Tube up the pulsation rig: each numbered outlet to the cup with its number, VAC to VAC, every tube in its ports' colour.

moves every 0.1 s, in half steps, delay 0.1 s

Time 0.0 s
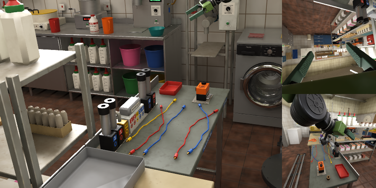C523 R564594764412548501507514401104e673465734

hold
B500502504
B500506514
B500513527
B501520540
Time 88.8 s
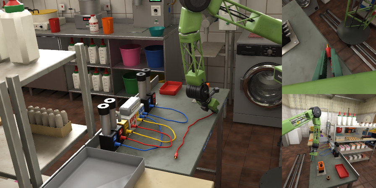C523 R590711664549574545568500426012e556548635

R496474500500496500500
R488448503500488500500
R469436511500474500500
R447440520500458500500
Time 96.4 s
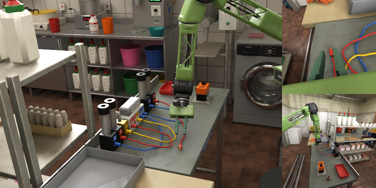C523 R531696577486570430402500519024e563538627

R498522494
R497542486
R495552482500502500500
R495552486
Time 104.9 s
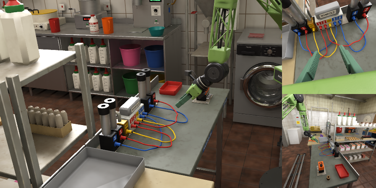C523 R532666605435571528539500592060e596509600

done
